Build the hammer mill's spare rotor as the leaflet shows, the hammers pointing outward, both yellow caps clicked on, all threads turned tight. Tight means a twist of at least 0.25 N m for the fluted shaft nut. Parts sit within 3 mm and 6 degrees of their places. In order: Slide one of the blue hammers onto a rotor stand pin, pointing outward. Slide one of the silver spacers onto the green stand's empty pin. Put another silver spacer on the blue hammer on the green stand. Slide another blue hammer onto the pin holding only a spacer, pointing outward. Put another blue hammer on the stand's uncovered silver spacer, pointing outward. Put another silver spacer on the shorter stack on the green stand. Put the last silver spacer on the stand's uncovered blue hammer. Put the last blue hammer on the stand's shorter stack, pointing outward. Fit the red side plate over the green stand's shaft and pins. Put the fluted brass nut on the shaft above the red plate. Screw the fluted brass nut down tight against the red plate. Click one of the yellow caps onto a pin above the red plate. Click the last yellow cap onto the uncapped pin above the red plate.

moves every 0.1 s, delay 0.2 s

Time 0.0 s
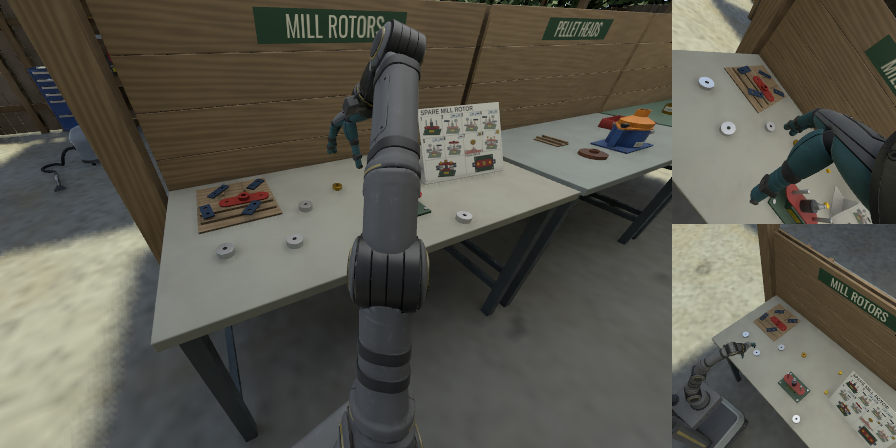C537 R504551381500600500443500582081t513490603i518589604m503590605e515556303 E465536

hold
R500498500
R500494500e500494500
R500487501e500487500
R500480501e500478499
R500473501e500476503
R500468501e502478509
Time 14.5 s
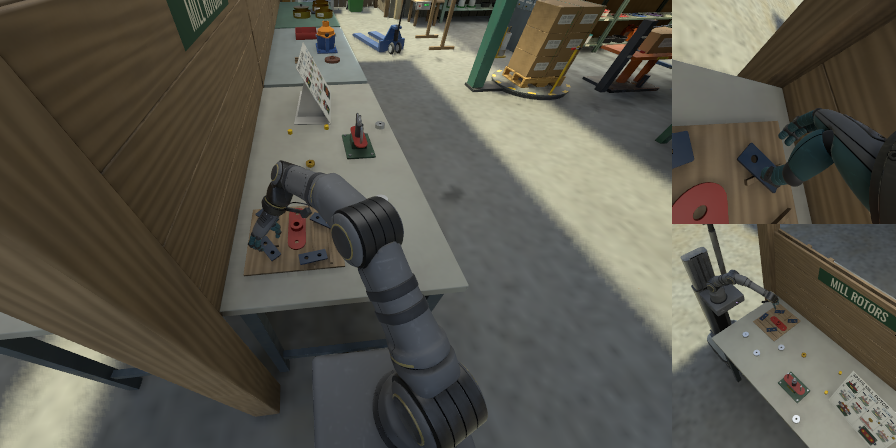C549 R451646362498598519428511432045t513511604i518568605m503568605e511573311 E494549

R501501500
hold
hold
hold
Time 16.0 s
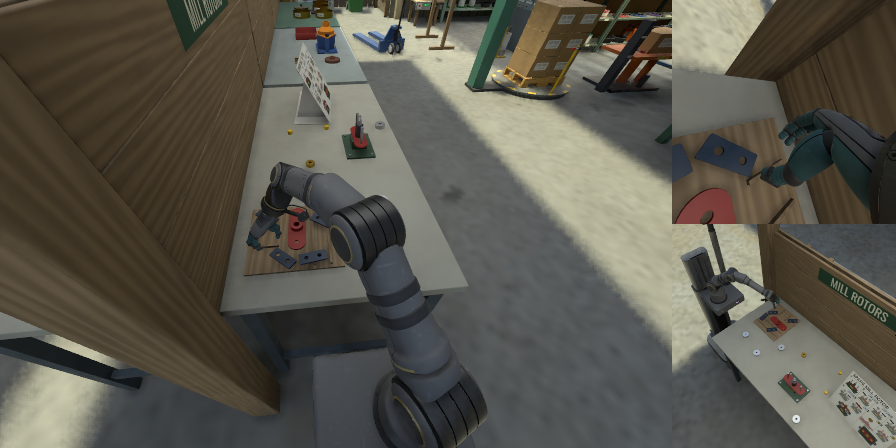C549 R452643362502598518416511447045t513511604i518568605m504568605e512568307 E494549

R518489499496535502500
R518491499497536502500
R518494499497535502500
R518496498497535502500
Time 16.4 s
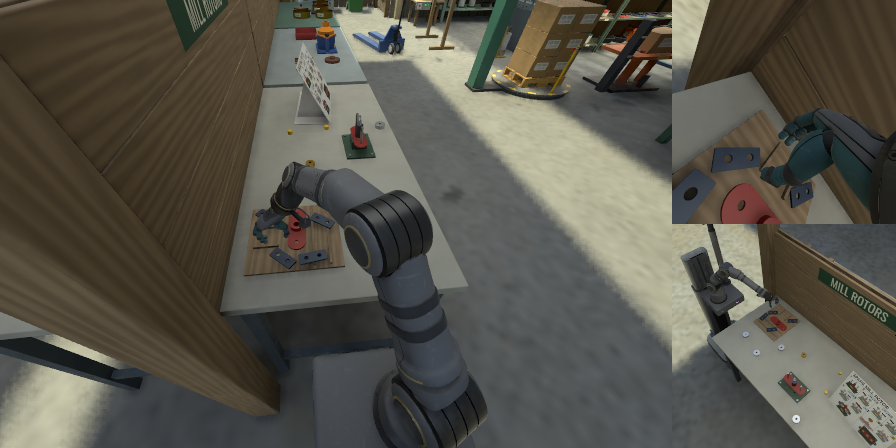C549 R458638361507599513402509485045t513511604i518568605m503568605e516559300 E494549

R518497499498535503500
R518499499498536503500
R519501498499536503500
R519503498498535503500
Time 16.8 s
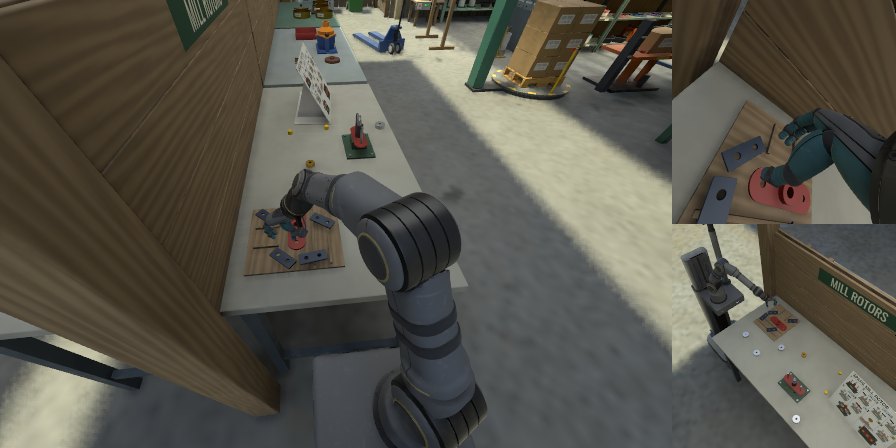C549 R464637361508599506404506526045t513511604i518568605m503568605e519553292 E494549

R519505498499535503500
R518507498499535503500
R518510498500535503500
R517514498500535504500
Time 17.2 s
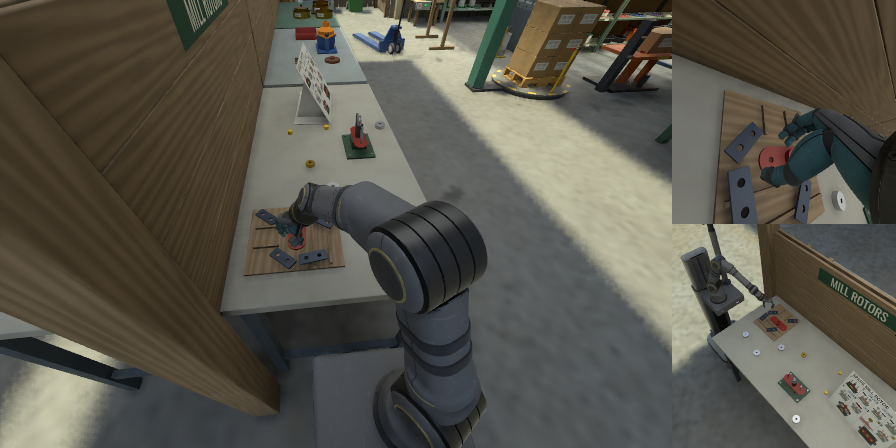C549 R470638360506600501423504563045t513511604i518568605m503568605e521550285 E494549

R516518498500532504500
R514522498501528503500
R511521499501521502500
R507519500501514501500
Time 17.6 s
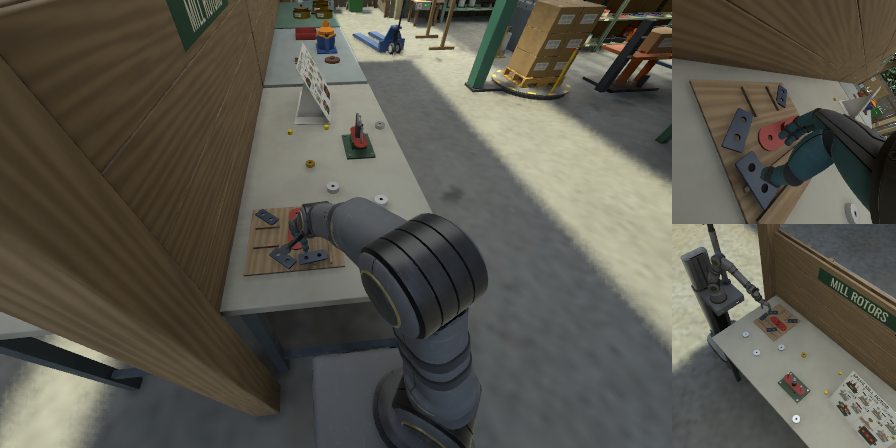C549 R476642359502600500454501589045t513511604i518568605m503568605e518549280 E494549

R504513501
R502509501
hold
hold
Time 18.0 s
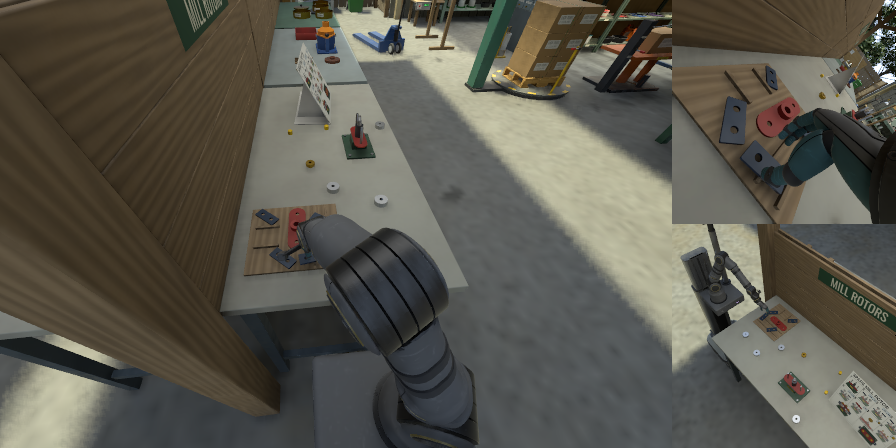C549 R479649359500600500472500596045t513511604i518568605m504568605e511552278 E494549

hold
hold
R501503501
R500508501499500500500
R500514501499501500500
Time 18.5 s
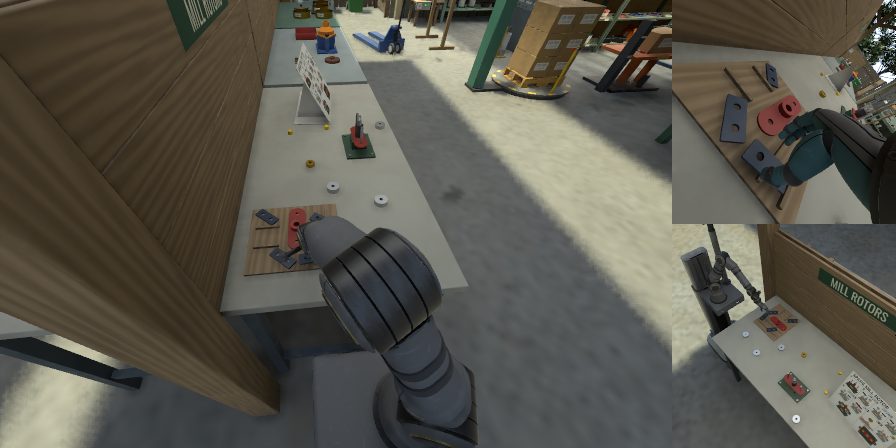C549 R479650359500600500472500596045t513511604i518568605m504568605e510552278 E494549

R500519502498501500500
R500520501
R501519501
R501514500
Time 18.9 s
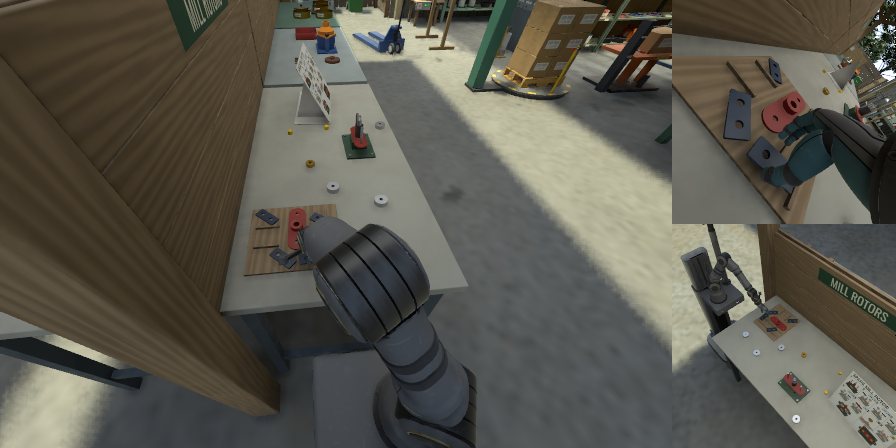C549 R478655359500600499473501596045t513511604i518568605m504568605e508553281 E494549

R501509500
R500505500
hold
hold
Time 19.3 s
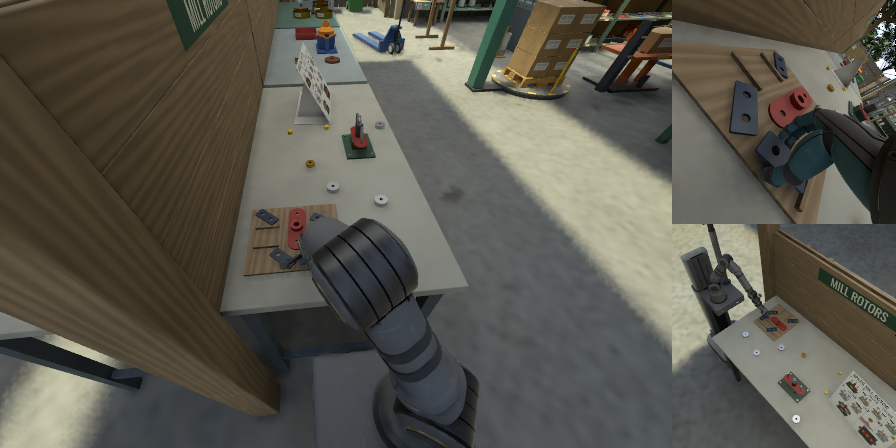C549 R478659359500600498473502596045t513511604i518568605m504568605e507555284 E494549

hold
Rt500503500i500497500m500497500
Rt500505500i500495500m500495500
Rt500505500m500495500
Rt500505500i500495500m500495500
Rt500504500i500495500m500495500
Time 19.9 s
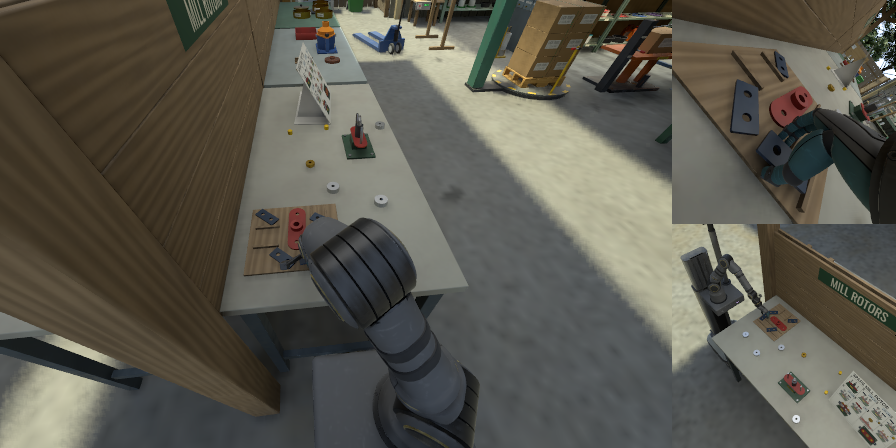C549 R478660359500600498473502596040t513512604i518566605m504565605e507556284 E494549

Rt500504500i500495500m500495500
Rt499500500i500499500m500499500
Rt501512498i500493499m500497499
Rt502524493i499486496m500493497
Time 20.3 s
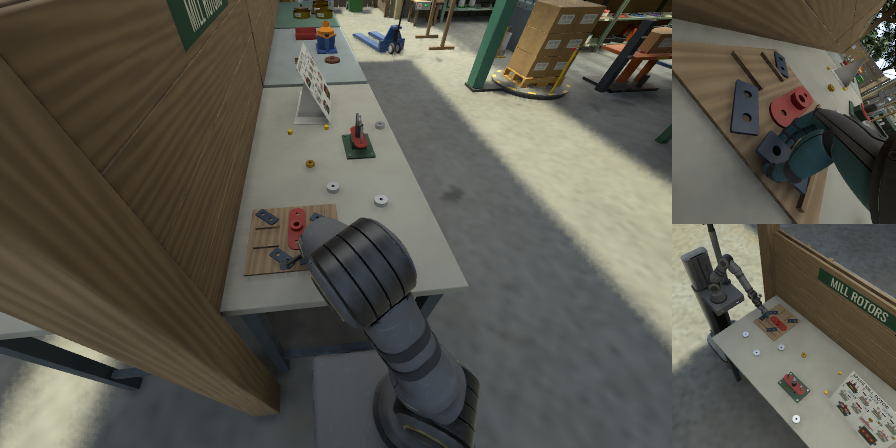C549 R478660359500600498473502596032t513516605i518561605m504561605e507556284 E494549

Rt503533488i499480493m500490496
Rt503531489
Rt503531488i500479493m500488496
hold
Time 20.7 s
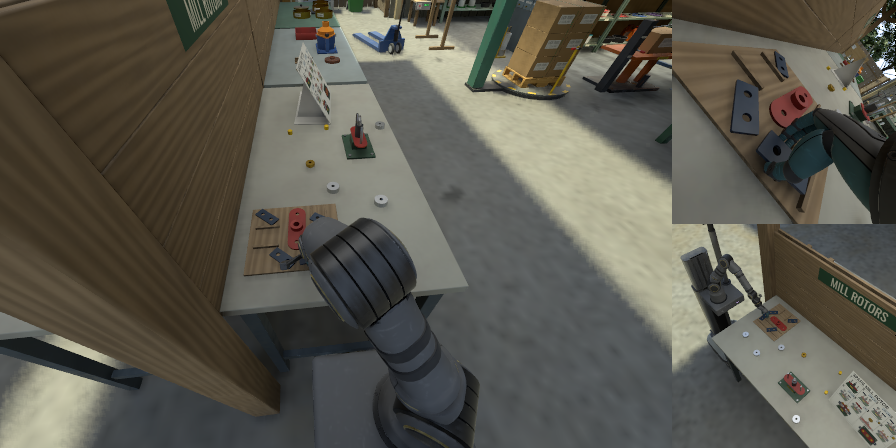C549 R478660359500600498473502596029t513518604i517560605m503560605e507556284 E494549

hold
hold
R501496501
R501492501
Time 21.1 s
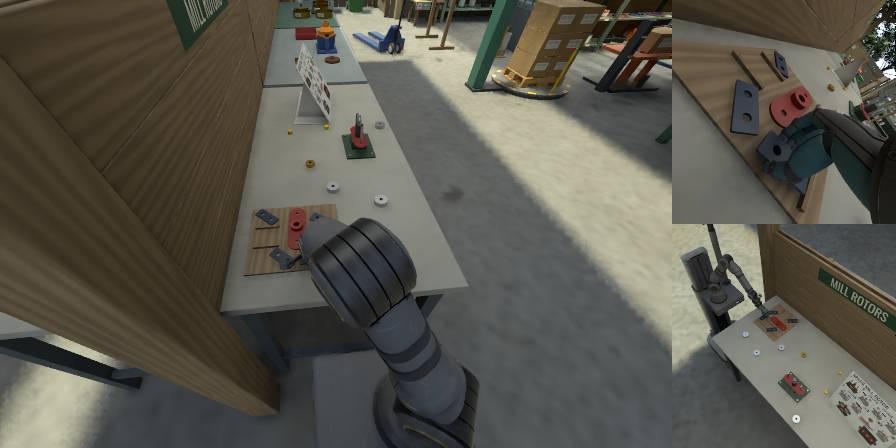C549 R478660359500600498473502596029t513518604i518560605m503560605e507556284 E494549

R502484502501500501500
R504476504502499501500
R508465511505498502500
R513457519508497502500
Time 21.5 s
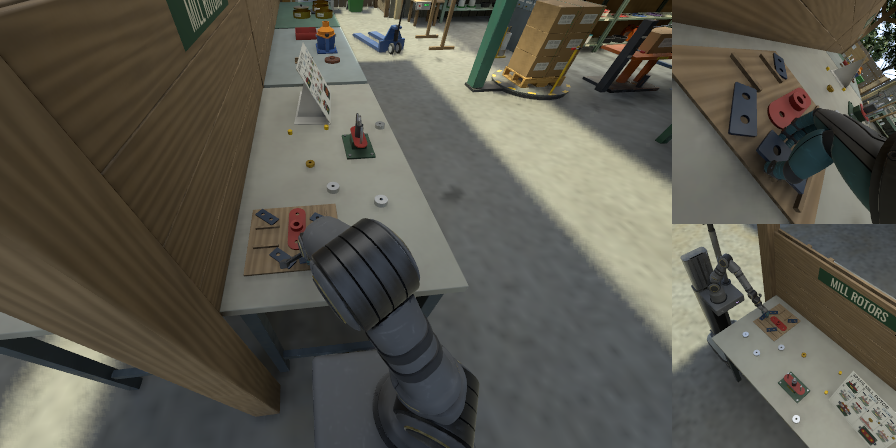C549 R478658359500600499473501596029t513518604i518560605m503560605e508555283 E494549

R519449528513496504500
R524447532515495505500
R523454529514496504500
R519465523510497503500
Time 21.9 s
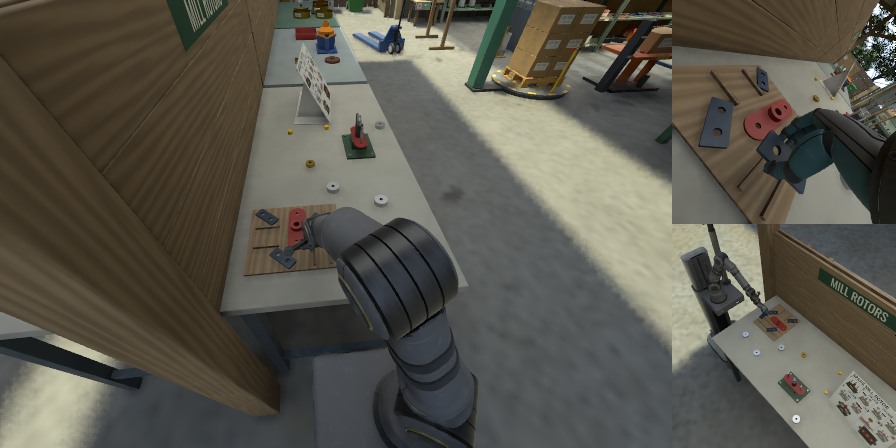C549 R482645364497600507470493595029t513518604i518560605m503560605e515550280 E494549

R513474517508497502500
R512477515507497503500
R512478514507498503500
R513478514506498503500
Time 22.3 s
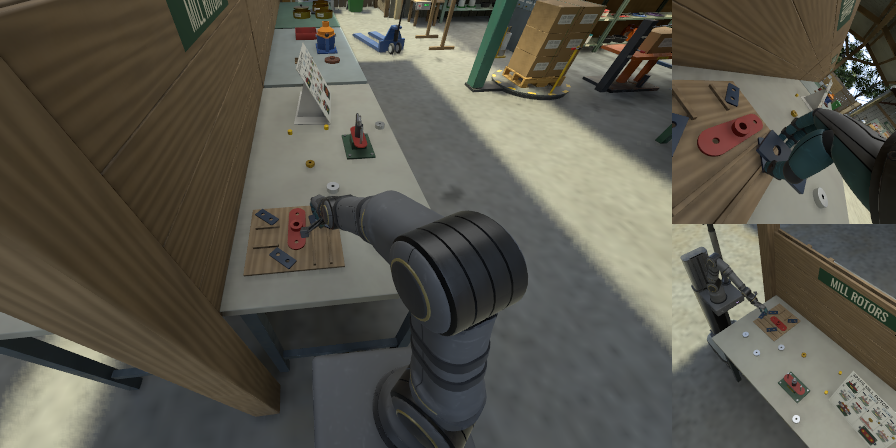C549 R488631373492598520467478592029t513518604i518560605m503560605e527547280 E494549

R512479513506498502500
R513480513506498502500
R513480513506498503500
R513480513506498503500
